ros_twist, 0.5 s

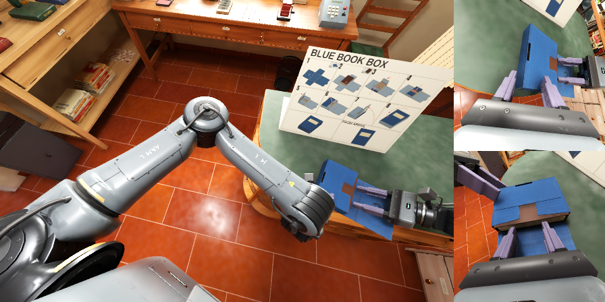R 520 -307 864, -1 80 -60, 100 1 0, 51. L 453 -185 877, 70 -36 -62, -3 -88 48, 52. Base. Camera 212 32 1420, 36 22 -91, 52 -85 0

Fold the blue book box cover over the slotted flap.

right_twist: {linear: {x: 0.000, y: 0.012, z: -0.001}, angular: {x: 0.00, y: 0.00, z: 0.00}}
right_gripper: {position: 0.051}
left_twist: {linear: {x: -0.004, y: 0.001, z: -0.005}, angular: {x: -0.14, y: 0.06, z: 0.12}}
left_gripper: {position: 0.052}
cmd_vel: {linear: {x: 0.000, y: 0.000}, angular: {z: 0.000}}
